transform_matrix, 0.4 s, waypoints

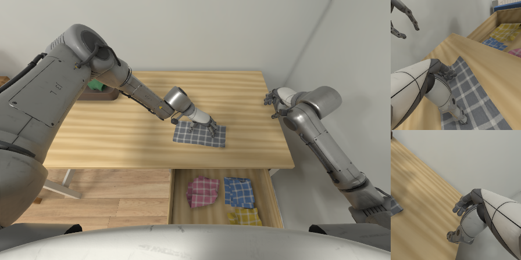R 590 -319 990, 16 2 -99, 98 14 17, 51, tips 13 17 134, 25 84 135, 7 84 135, -11 84 132. L 569 -30 839, -1 0 -100, 14 99 0, 99, tips 9 6 134, 25 -109 136, 7 -108 136, -12 -109 132. Base. Head 0 56. Camera 127 -2 1522, 56 0 -83, 0 -100 0
right matrix: -0.139 0.977 0.164 0.590 0.990 0.136 0.024 -0.319 0.001 0.166 -0.986 0.990; gripper: 0.051; thumb: 0.013 0.017 0.134; index: 0.025 0.084 0.135; middle: 0.007 0.084 0.135; ring: -0.011 0.084 0.132
left matrix: -0.990 0.138 -0.009 0.569 0.138 0.990 0.004 -0.030 0.010 0.003 -1.000 0.839; gripper: 0.099; thumb: 0.009 0.006 0.134; index: 0.025 -0.109 0.136; middle: 0.007 -0.108 0.136; ring: -0.012 -0.109 0.132
base: 0.000 0.000 0.000
head: 0.001 0.976

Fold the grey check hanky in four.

right matrix: -0.139 0.977 0.164 0.590 0.990 0.137 0.023 -0.319 0.000 0.166 -0.986 0.990
left matrix: -0.990 0.138 -0.008 0.570 0.138 0.990 0.004 -0.030 0.009 0.003 -1.000 0.837; index: 0.025 -0.108 0.136; ring: -0.012 -0.108 0.132
